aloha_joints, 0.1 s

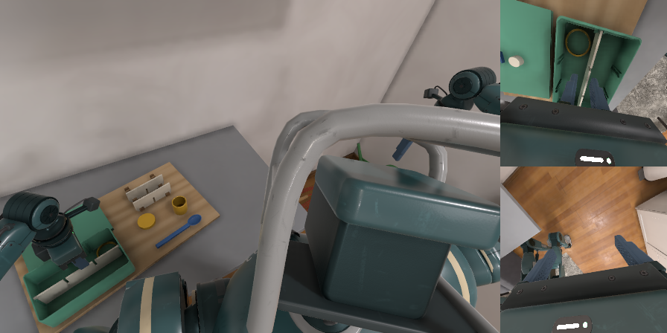R joints 13 120 0 104 122 -96 12, 330 -453 276, 0 0 -100, 0 -100 0, 110. L joints 103 101 -99 125 91 -95 -36, 291 428 92, -1 0 -100, -87 -49 1, 24. Torso joints 254. Base. Camera -34 143 725, 64 -22 -74, -24 -97 9
[1.799, 1.755, -1.735, 2.188, 1.581, -1.653, -0.621, 0.22, 0.222, 2.094, -0.002, 1.809, 2.126, -1.668, 0.206, 1.00, 0.254, 0.000, 0.000, 0.000]

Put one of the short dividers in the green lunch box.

[1.790, 1.582, -1.712, 2.102, 1.619, -1.650, -0.536, 0.22, 0.221, 2.094, -0.001, 1.808, 2.127, -1.668, 0.206, 1.00, 0.254, 0.000, 0.000, 0.000]
